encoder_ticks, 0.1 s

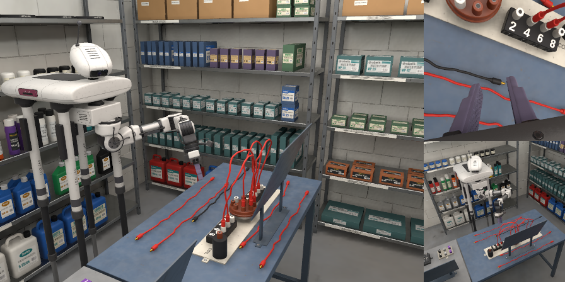R joints -63 96 78 116 -88 -80 -87, 750 9 194, 37 -13 -92, 49 -82 31, 32. Torso joints 676. Base. Camera 1472 -1234 835, -45 84 -31, 88 47 -1
1327,3137,2930,3366,1050,1140,1057,32,676,0,0,2048

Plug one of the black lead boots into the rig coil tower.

1325,3124,2912,3360,988,1114,990,32,676,0,0,2048
